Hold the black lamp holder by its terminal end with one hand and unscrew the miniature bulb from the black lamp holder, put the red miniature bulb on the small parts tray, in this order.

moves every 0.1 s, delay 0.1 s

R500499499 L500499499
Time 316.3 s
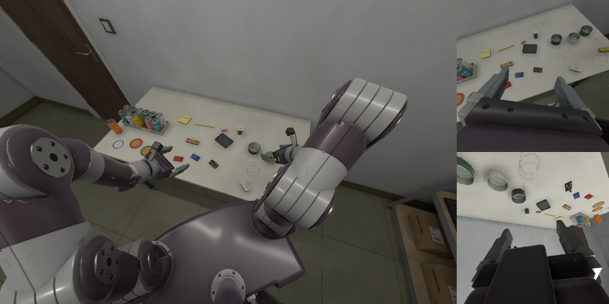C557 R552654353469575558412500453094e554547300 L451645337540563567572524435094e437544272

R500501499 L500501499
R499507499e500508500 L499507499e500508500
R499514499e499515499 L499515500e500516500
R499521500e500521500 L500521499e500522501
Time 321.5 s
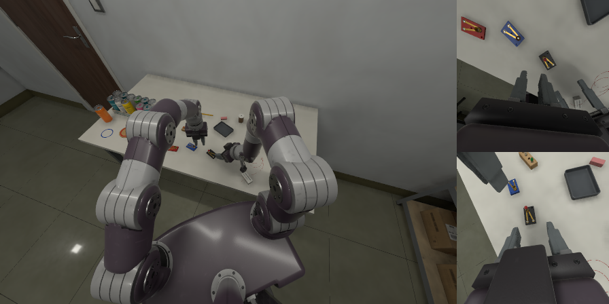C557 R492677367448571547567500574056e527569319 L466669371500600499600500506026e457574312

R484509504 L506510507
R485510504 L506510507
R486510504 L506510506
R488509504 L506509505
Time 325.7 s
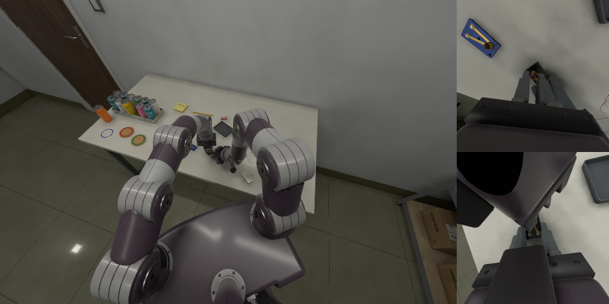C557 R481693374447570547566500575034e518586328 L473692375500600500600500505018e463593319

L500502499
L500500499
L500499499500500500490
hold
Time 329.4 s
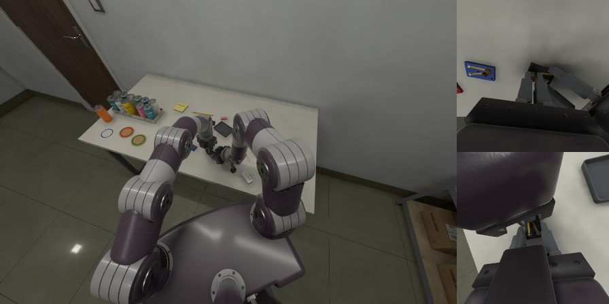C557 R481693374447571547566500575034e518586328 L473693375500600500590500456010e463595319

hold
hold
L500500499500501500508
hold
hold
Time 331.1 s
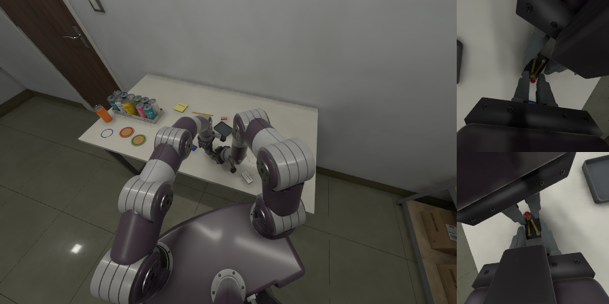C557 R481693374447570547566500575034e518586328 L474693375500600500451500413018e463595319

L499499499500556501500
L499499499500557501500
L500498498500556501500
L500498498500555500500
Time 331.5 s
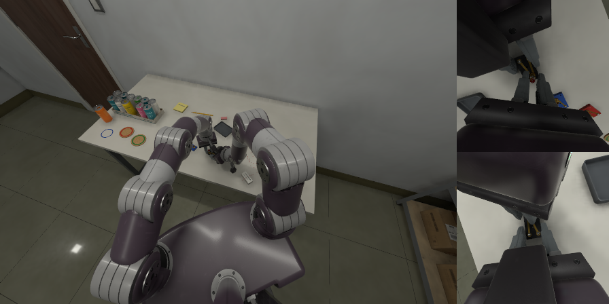C557 R481693374447570547566500575034e518586328 L473693375500600500402500478018e463595319

L500499499500556500500
L499499499500557501500
L500499499500556501500
L500499499500556501500
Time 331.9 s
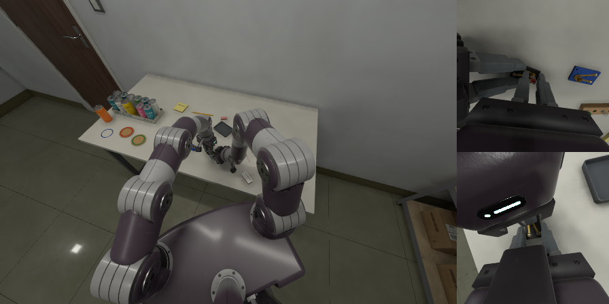C557 R481693374447570547566500575034e518586328 L473693375500600500418500558018e463595319

L498499498500556501500
L499499499500557501500
L499499499500556501500
L500499499500556501500
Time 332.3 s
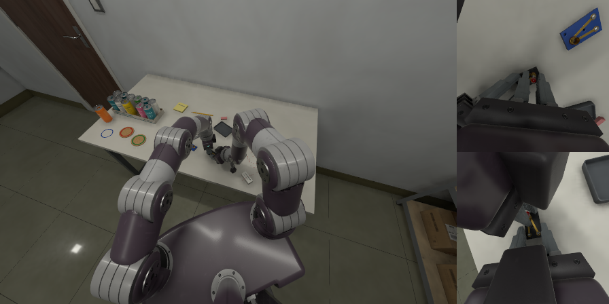C557 R481693374447570547566500575034e518586328 L473693375500600500487500599018e463595319

L500499499500556501500
L499500498500556501500
L499499499500556500500
L499499499500556500500
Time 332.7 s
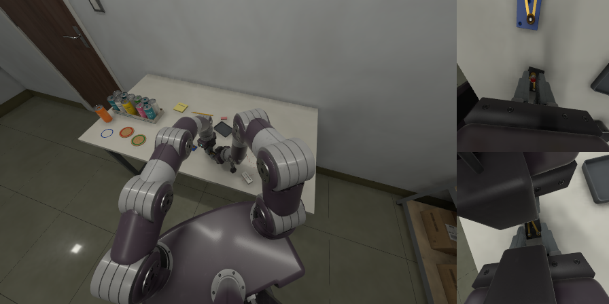C557 R481693374447570547566500575034e518586328 L473693375499600500565501576018e463596319

L500499499500556500500
L500499498501543500500
L500499499501522500500
hold
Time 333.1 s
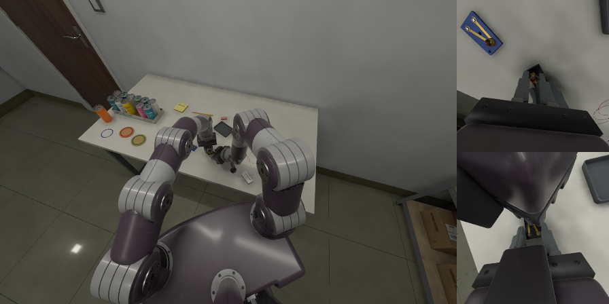C557 R481693374447570547566500575034e518586328 L474693375500600500599500510018e463595319

hold
L499499499500499500490
hold
L499499499500500500500
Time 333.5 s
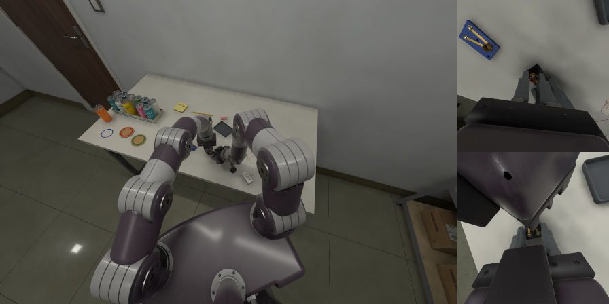C557 R481693374447570547566500575034e518586328 L473693375500600500600500505017e463595319

hold
L500499499500488500500
L500499498500465500500
L500499498500449500500
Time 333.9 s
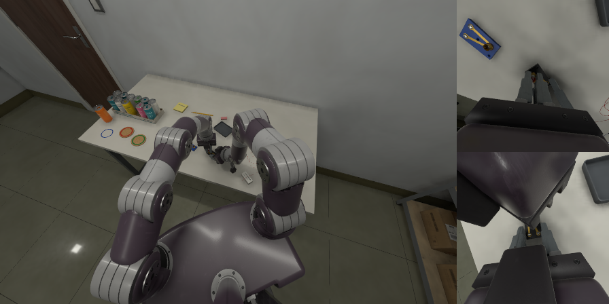C557 R481693374447570547566500575034e518586328 L473693375500600500599500511010e463595319

L499499499500445499500
L499499499500444499500
L499499499500443500500
L500499498500444500500
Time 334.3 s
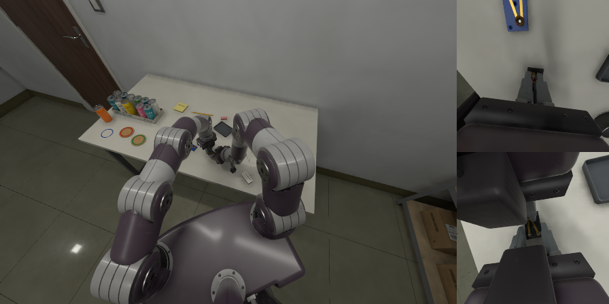C557 R481693374447570547566500575034e518586328 L473693375500600500562500579010e463595319

L500499498500445500500
L499499498500444499500
L499499499500444499500
L499499498500444499500
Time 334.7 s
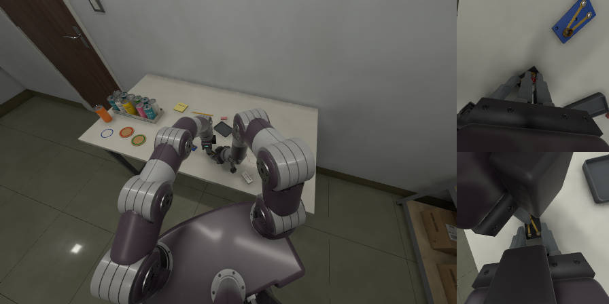C557 R481693373447571547566500575034e518586328 L474693375500600500484500599010e463595319

L499499498499444499500
L499499498499444499500
L499499498500444499500
L500499498500443499500
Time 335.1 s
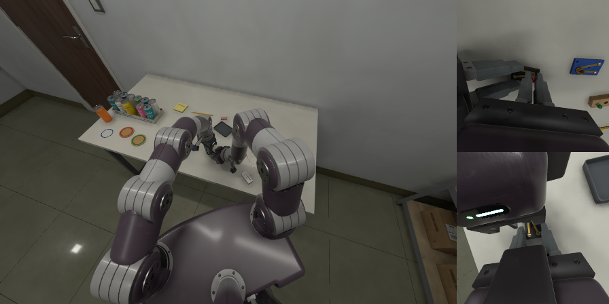C557 R481693373447571547566500575034e518586328 L473693375500600500411500545010e463595319

L500499498500444499500
L500499498499444499500
L500499498500444499500
L500499498500444499500
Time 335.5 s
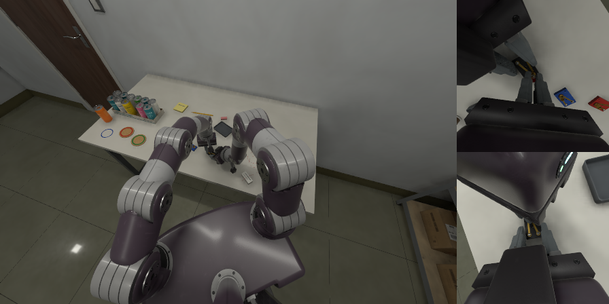C557 R481693373447571547566500575034e518586328 L473693375500600500406500465010e463595319

L500499498500443499500
L500499498500444499500
L500499498500444499500
L500499499500444499500
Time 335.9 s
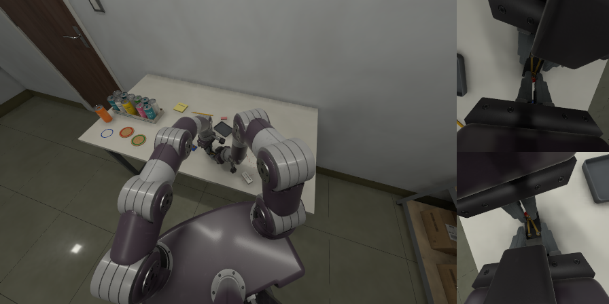C557 R481693373447571547566500575034e518586328 L473693375499600500454500411010e463595319

L500499499500443499500
L500499498501443499500
L500499498501444499500
L500499498500443499500
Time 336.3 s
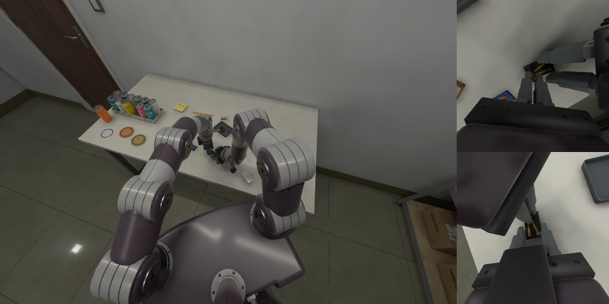C557 R481693374447571547566500575034e518586328 L473693375500600500534500406010e463595319

L500499499500444499500
L500499499500456499508
L500499499500479500500
hold
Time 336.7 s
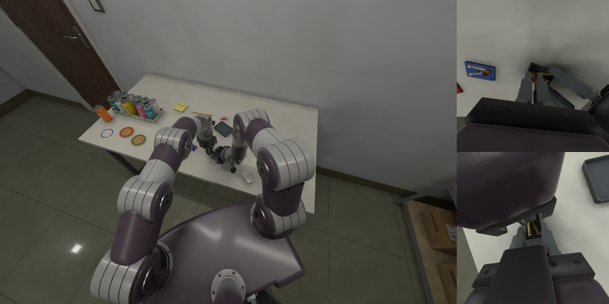C557 R481693374447570547566500575034e518586328 L473693375500600500590500456018e463595319

L500499499501500500500
hold
L499498499500500500500
L499498499
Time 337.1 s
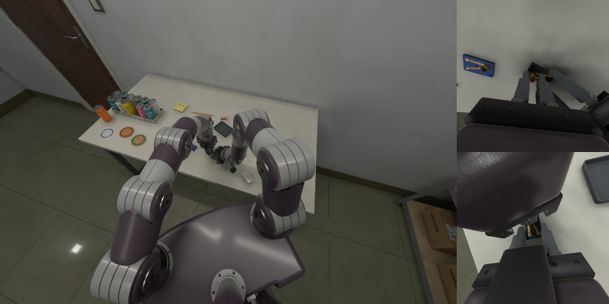C557 R481693374447570547566500575034e518586328 L474693375500600500592500461018e463595318

hold
hold
L500499499500523500500
L500499499500546500500
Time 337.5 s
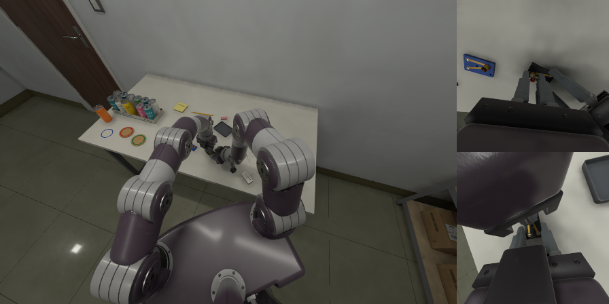C557 R481693374447570547566500575034e518586328 L473692375500600500591500458018e463595319

L500499499500556500500
L499499499500556501500
L499499499500557501500
L500499498500557500500
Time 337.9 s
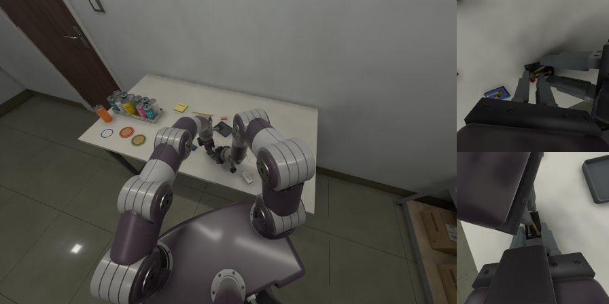C557 R481693374447570547566500575034e518586328 L473692375499600500531500405018e463595319

L500499498500556500500
L499499499500555500500
L499499499500555501500
L500499499500557501500
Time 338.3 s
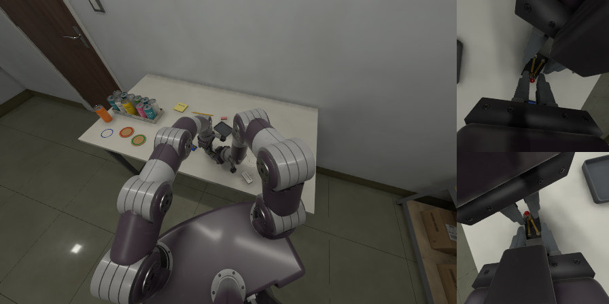C557 R481693374447570547566500575034e518586328 L473692375500600500451500413018e463595319

L500499499500556501500
L499499499500557500500
L499499499500556500500
L500499499500556501500
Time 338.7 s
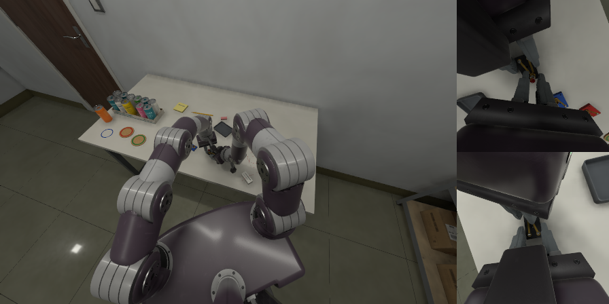C557 R481693374447570547566500575034e518586328 L473692375500600500402500478018e463595318

L500499499500556501500
L500499499500556501500
L499499499500556501500
L500499498500556501500
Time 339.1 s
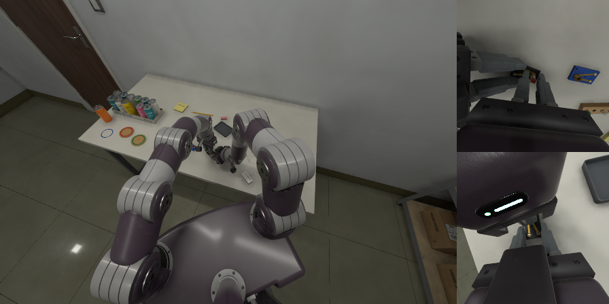C557 R481693374447570547566500575034e518586328 L473693375500600500418500557018e463595318

L500499498500557500500
L499499499500556500500
L499499499500556501500
L500499499500556501500
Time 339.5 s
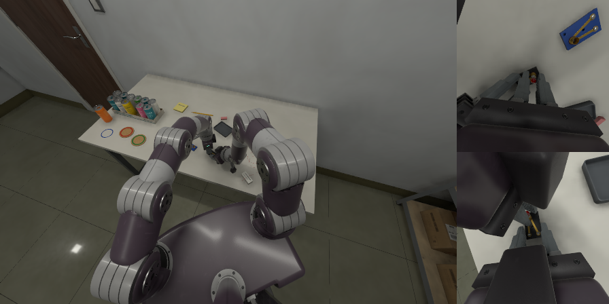C557 R481693374447570547566500575034e518586328 L473693375500600500487500599018e463595319

L500499499500556501500
L499499499500556500500
L499499499500556500500
L500499499501556500500
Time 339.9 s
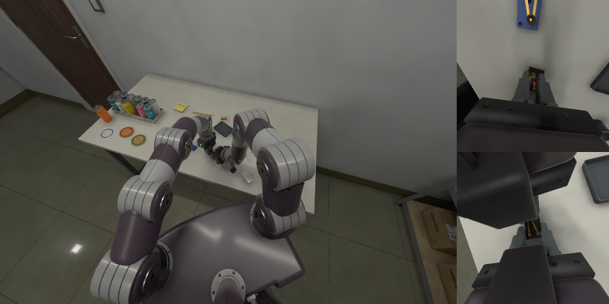C557 R481693374447570547566500575034e518586328 L473693375500600499565500576018e463596319

L500499498501556501500
L500498498500553501500
L499498499500534500500
hold
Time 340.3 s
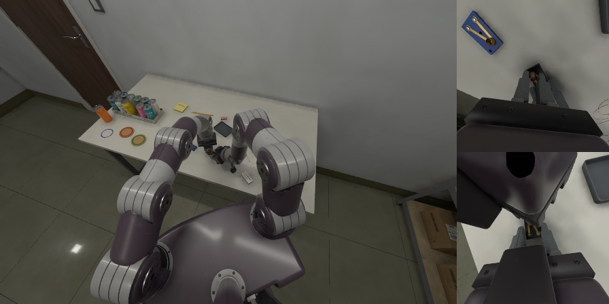C557 R481693374447570547566500575034e518586328 L474692375500600500600500509018e463595318

hold
L500499499500500500490
hold
hold
